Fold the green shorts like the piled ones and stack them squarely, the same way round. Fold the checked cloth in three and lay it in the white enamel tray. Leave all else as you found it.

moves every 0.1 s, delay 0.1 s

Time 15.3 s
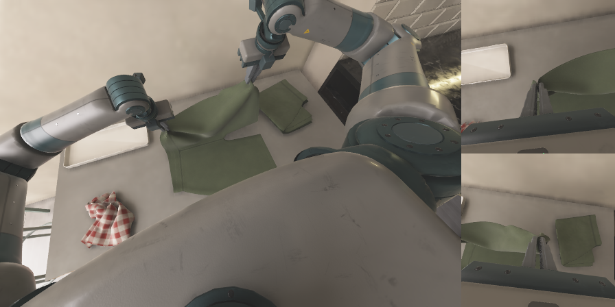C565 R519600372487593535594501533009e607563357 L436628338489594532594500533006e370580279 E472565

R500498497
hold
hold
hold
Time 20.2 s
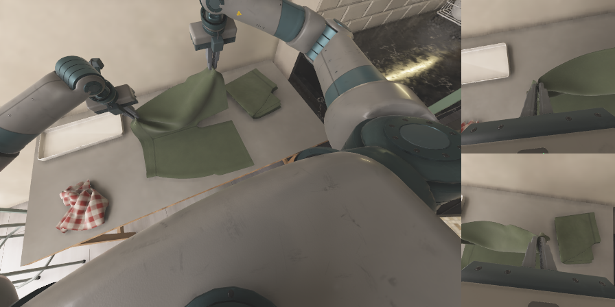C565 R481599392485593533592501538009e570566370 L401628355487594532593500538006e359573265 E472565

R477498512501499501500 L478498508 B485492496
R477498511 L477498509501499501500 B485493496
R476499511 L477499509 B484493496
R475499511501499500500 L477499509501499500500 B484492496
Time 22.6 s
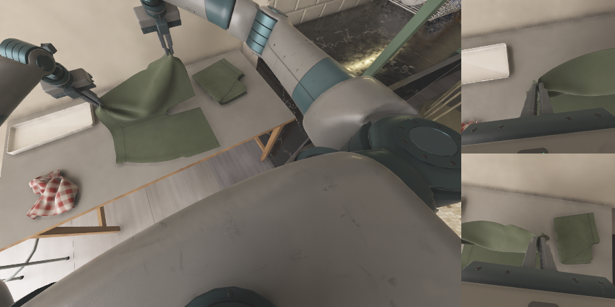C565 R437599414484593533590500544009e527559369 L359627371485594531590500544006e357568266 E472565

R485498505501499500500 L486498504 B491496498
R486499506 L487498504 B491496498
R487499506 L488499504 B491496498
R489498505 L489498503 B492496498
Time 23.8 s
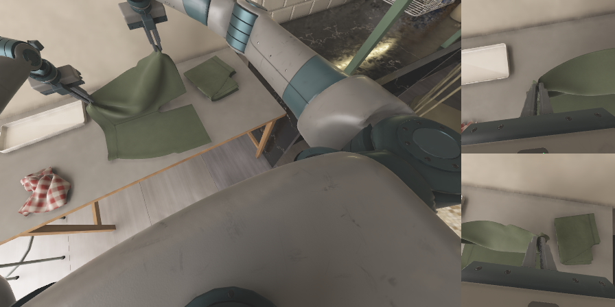C565 R424599419483593532589501546009e513555365 L347627375485594531589499546006e359567268 E472565

R497499501 L497499500
R498499501 B499499500
L499499500
L500498500
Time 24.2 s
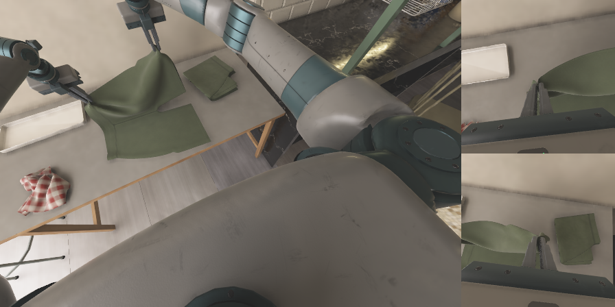C565 R423599420483593533589501546009e512554365 L346628375485594531589499546006e359567269 E472565

hold
hold
hold
hold
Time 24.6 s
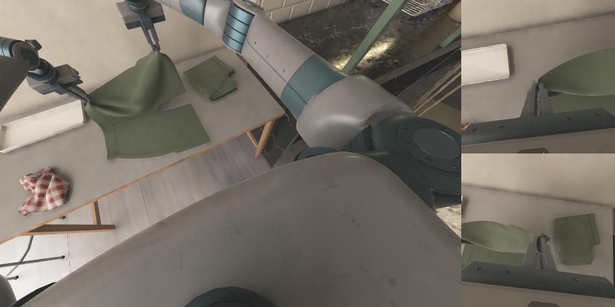C565 R423599420483593533589501546009e511554365 L346628376485594531589499546006e359567269 E472565

hold
hold
hold
hold
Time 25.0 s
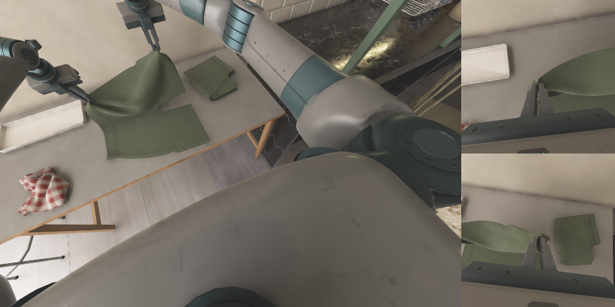C565 R423599420483593533589501546009e511554365 L346628376485594531589499546006e359567269 E472565

hold
hold
hold
hold
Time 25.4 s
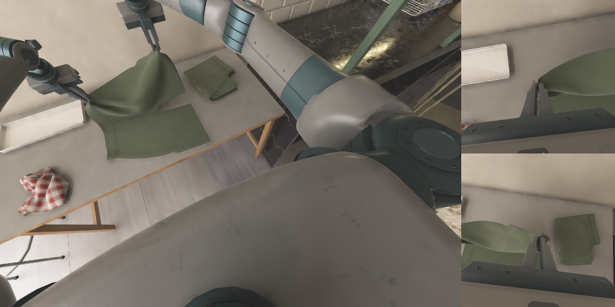C565 R423599420483593533589501546009e511554365 L346628376485594531589499546006e359567269 E472565

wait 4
R505499493502500501500 L503498496502500501500
R510499485504500502500 L504498491504500502500
R516500475506500503500 L506497486507500504500
R520500469507500503500 L508497482508500505500
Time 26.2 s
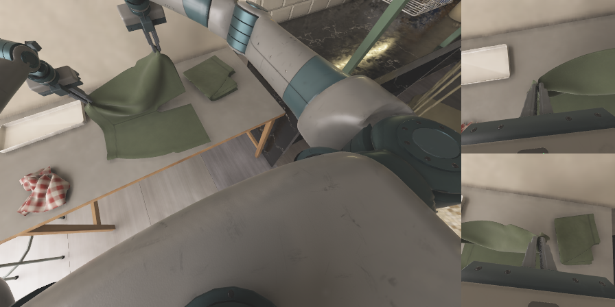C565 R424599417482592536589500546009e514556366 L346627374483593533589500546006e358568267 E472565

R522500464507500503500 L510497479509500505500
R522501462506500503500 L511498478509500504500
R522503462506500503500e528519504 L511500478509500504500
R522505462505500503500 L511501479508500504500
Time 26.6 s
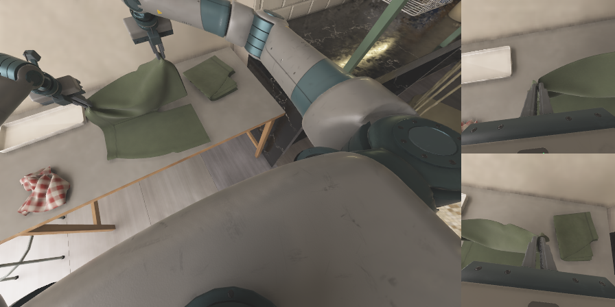C565 R431600406478587543589500546009e527561369 L349627368478588543589500546006e353571256 E472565

R521509463505500503500 L511503479508500504500
R521512464505500503500 L511504480508500504500
R520516464504500502500 L512507479508500504500
R519518465504500502500 L511508480507500504500
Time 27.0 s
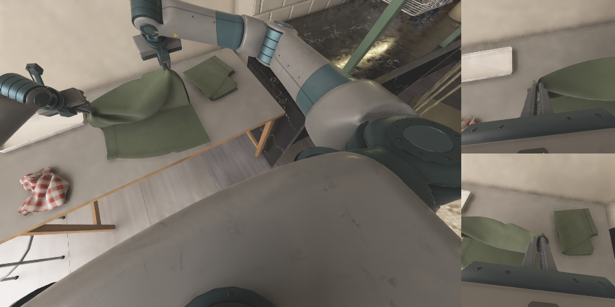C565 R438604393474583549589500546009e537569370 L352629360473581551589500546006e349575243 E472565

R519521465504500502500 L511510480507500503500
R518521466504500502500e513524495 L510511481507501503500e497509477
R518523467504500502500e513520496 L510511481507500503500
R518524468504500502500e512511498 L511512482507500504500
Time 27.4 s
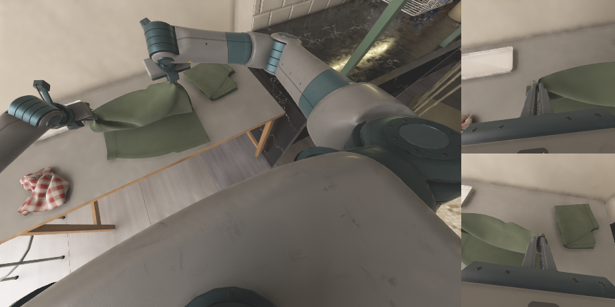C565 R443610383472580553589500546009e541574369 L355632355471577557589500546006e348578236 E472565

R518525469504500502500e511509498 L511513482507500504500
R517527470504500502500e508505499 L510514483507500504500
R516529471503500502500e507504499 L509515483507500503500
R515530473503500502500 L509516484507500503500
